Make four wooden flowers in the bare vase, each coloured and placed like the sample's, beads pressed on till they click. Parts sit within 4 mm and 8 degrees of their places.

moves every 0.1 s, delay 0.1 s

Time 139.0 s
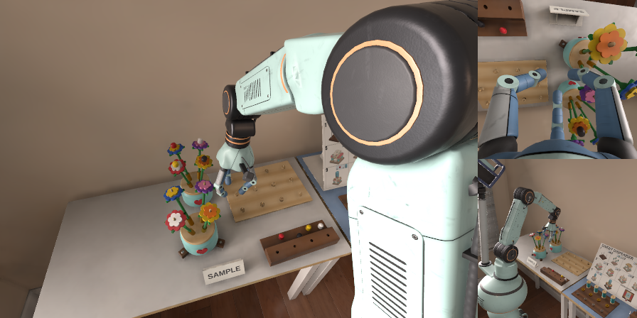C546 R497629343489598484403493522040t500471647i524514646m476514647e533520286 E484546

R541533488506500496500
R540534488506500496500
R540536488505500496500
R539537489505500496500
R536539489505500496500
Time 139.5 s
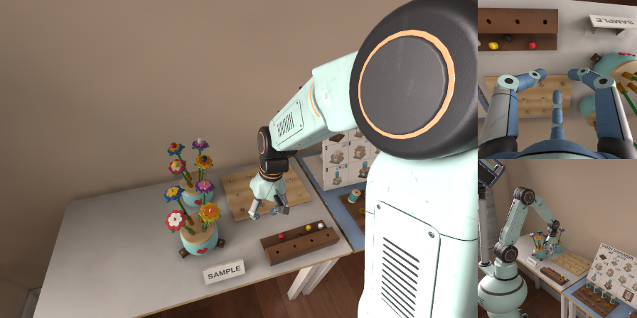C546 R520648337495600494402497522040t500471647i524514646m476514647e538519287 E484546

R532539490504500497500
R523536493503500498500
R512529496
R505517499
hold
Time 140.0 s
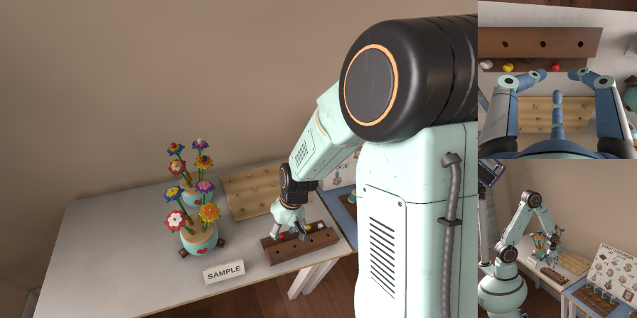C546 R535667333499600500402499522040t500471647i524514646m476514647e540525297 E484546

R500500500
hold
R500501500500500499500t500506500i496498500m505497500
R501507499
R501514498t500506500i496498500
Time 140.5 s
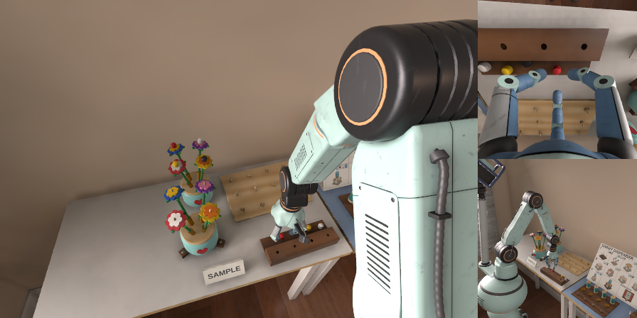C546 R535669333500600500402500522039t500472647i524513646m476514647e539526298 E484546

R501517499t500506500i496498500m505497500
R500517499t500506500i496498500m505497500
R500514500t500506500i496498500m505497500
R500511500t500506500i496497500m505497500
Rt500506500i496497500m505497500
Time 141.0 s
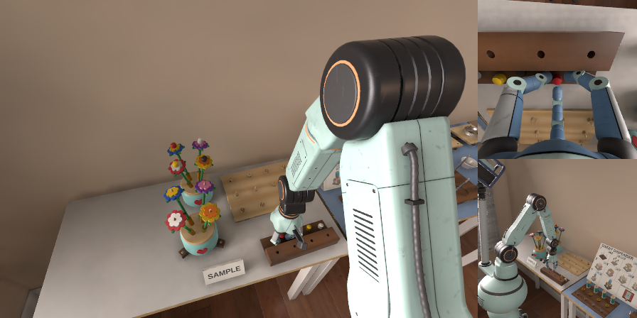C546 R535677333500600500402500522022t500482647i518510647m484510647e538532305 E484546

Rt500506500i496497500m505497500
R500501499t500501500i499500500m503498500
Rt500504498i495497498m505497497
Rt500507496i491495495m509494494
R500500499t500510495i488493493m512493493
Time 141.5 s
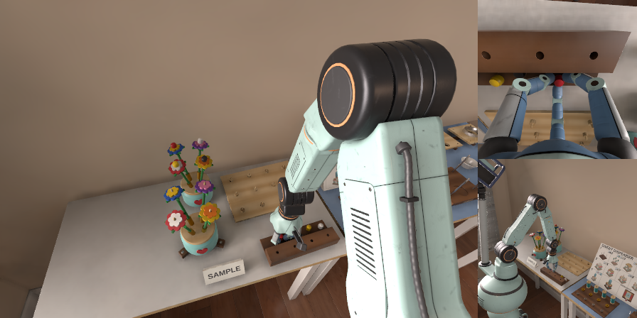C546 R535678333500600500402500522014t500487647i515509647m487507647e538533306 E484546

R500492500
R500481500t500508496m511495495
R500470500500500499500m511495494
R498462501
R492456502499500498500
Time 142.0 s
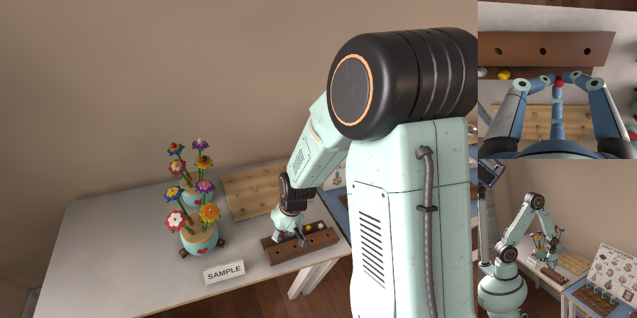C546 R535670332501600500402501522012t500488646i514508646m488507646e539527299 E484546

R486452502498501498500
R480452503498501498500
R474454504498501497500
R468459505498501497500
R463461505497501497500m511496495
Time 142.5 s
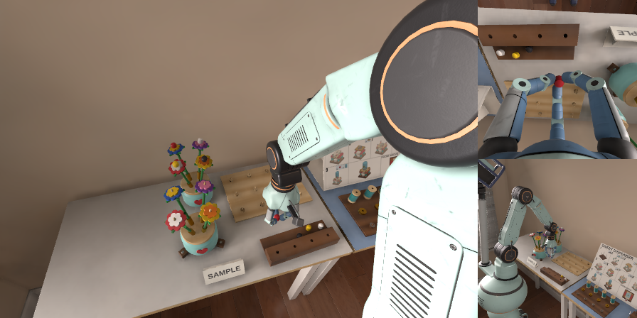C546 R527645334505600498403505523012t500488646i515508646m488506646e539516281 E484546

R460465505497501497500
R458467506498501497500
R455471506498501496500
R453474506498502496500
R452477506497502497500
